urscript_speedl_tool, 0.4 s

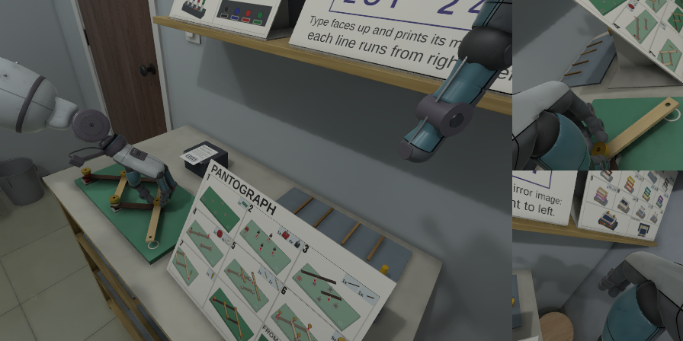R 192 87 174, 0 100 -1, 100 0 7, 119, tips 21 -14 152, 30 130 154, 6 130 155. L -258 543 603, 9 100 0, -100 9 -1, 14, tips 22 -42 152, 35 -78 154, 9 -75 153. Base. Camera 609, 3 58 81, 100 -6 0

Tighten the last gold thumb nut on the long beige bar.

speedl(in_tool([0.000, 0.000, 0.000, 0.00, 0.00, 0.00]), a=5) # right
rq_move(0) # right
set_thumb([0.000, 0.000, 0.000]) # right
set_index([0.000, 0.000, 0.000]) # right
set_middle([0.000, 0.000, 0.000]) # right
speedl(in_tool([-0.002, -0.004, 0.000, 0.00, 0.12, 1.17]), a=5) # left
rq_move(254) # left
set_thumb([-0.002, 0.015, 0.008]) # left
set_index([0.000, -0.006, 0.002]) # left
set_middle([0.001, -0.004, 0.005]) # left
set_base([0.000, 0.000, 0.000])
